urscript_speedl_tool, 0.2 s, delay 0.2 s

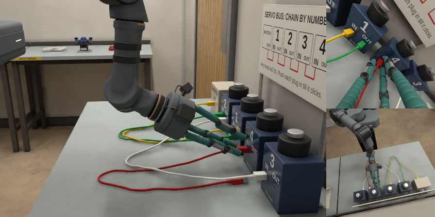R 172 335 752, 89 46 6, 46 -89 3, 31. Base. Camera 1195, 0 31 95, 100 1 0

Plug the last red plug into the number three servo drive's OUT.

speedl(in_tool([0.001, 0.006, -0.008, 0.00, 0.00, 0.00]), a=5)
rq_move(183)
set_base([0.000, 0.000, 0.00])
